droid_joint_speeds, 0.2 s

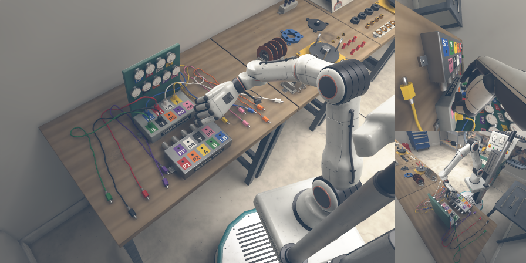R joints -7 24 111 -86 -84 19, 554 298 75, 42 60 -68, -74 66 13, 20, tips 24 38 155, 24 96 157, 9 62 104, -14 58 89, -31 56 81. Torso joints 462. Base. Camera -175 574 1059, 54 -21 -82, -30 -95 5

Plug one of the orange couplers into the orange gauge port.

[0.27, -0.07, -0.30, -0.85, -0.27, 1.51, 0.86, 0.000, 0.000, 0.000, 0.000, 0.000, 0.000, 0.000, -0.002, 0.005, 0.000, -0.001, 0.010, -0.003, 0.000, 0.006, 0.000, 0.000, 0.000, 0.00]
